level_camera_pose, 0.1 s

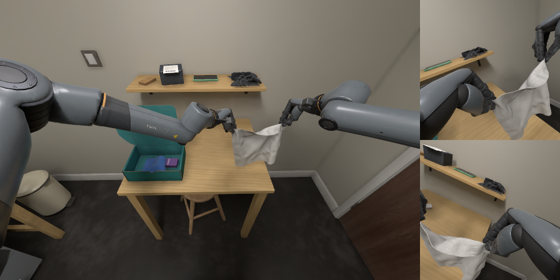R 287 359 503, -28 95 13, 0 -13 99, 0, tips 12 41 123, 24 49 124, 6 54 126, -13 48 121. L 92 397 504, 47 87 11, -25 25 -93, 0, tips 14 -42 123, 24 -50 125, 6 -49 126, -13 -47 121. Base. Head 0 42. Camera 1454, 0 67 74, 100 0 0
R572590376472595513500487599000t500500500i500500500m500500500r500500500 L523599376547587511475525407000t500500500i500500500m500500500r500500500 B500500500 E500500

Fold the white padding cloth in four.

R572591375471595512491484598000t509529486i498483492m500488494r499501500 L523598375543590511473525407000t506472487i498519491m500511494r499500500 E499500
